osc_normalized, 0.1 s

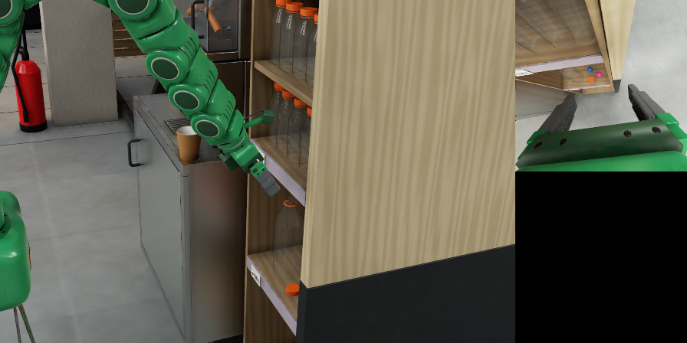R 677 -32 433, 57 10 -82, 8 -99 -7, 94. Camera 157 -1245 1052, 35 84 -42, 93 -37 3

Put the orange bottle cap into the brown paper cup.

[0.026, 0.063, -0.131, -0.036, -0.021, -0.060, -0.77]
